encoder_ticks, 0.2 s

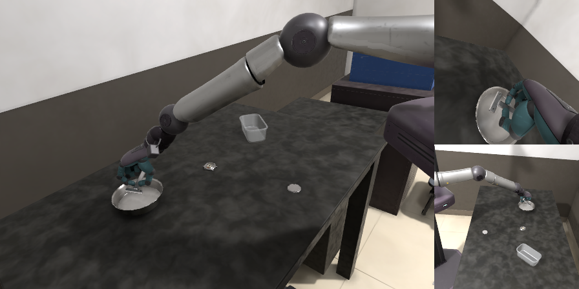R joints -68 87 8 33 14 19 -28, 278 760 77, -1 12 -99, 13 98 12, 3, tips 18 34 106, 20 57 108, 6 45 63, -10 43 56, -22 42 51. Torso joints 766. Camera -364 513 537, 88 1 -48, -4 -99 -9
1273,3036,2144,2419,2203,2260,1729,3,18,34,106,20,57,108,6,45,63,-10,43,56,-22,42,51,766

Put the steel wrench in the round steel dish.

1265,3061,2132,2380,2203,2276,1742,0,18,37,105,20,53,105,6,44,63,-11,43,55,-22,42,51,766
